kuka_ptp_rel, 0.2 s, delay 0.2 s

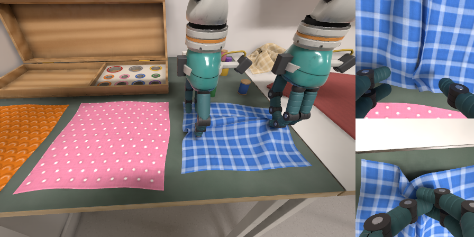R joints 90 64 -99 107 84 -61 -117, 436 -231 42, 0 -1 -100, -100 0 0, 0, tips 0 12 139, 12 10 142, -12 18 145. L joints 91 19 -86 79 82 -76 81, 439 -57 41, 0 1 -100, -100 -1 0, 57, tips 0 38 145, 12 -37 147, -12 -36 147. Torso joints 468. Base. Head -3 42. Camera 191 -4 264, 74 -4 -67, -5 -100 0

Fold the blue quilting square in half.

L: PTP_REL {A1 -0.21, A2 -0.63, A3 -0.09, A4 -0.95, A5 -0.15, A6 0.20, A7 -0.32}
L: GRIP(55.1)
L: SET_index({index_x 0.0, index_y -0.1, index_z 1.0})
